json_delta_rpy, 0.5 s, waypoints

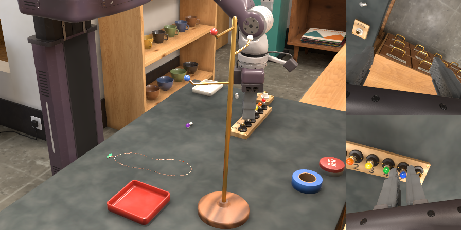R 612 -162 50, 0 0 -100, 44 -90 0, 15. L 528 150 202, 0 -1 -100, -28 96 -1, 94. Camera 946 -1073 526, -46 76 -45, 86 52 -1

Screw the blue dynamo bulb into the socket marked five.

{"right": {"position": {"x": -0.6, "y": 0.2, "z": 4.5}, "rotation": {"roll": -0.1, "pitch": 0.1, "yaw": 68.4}}}
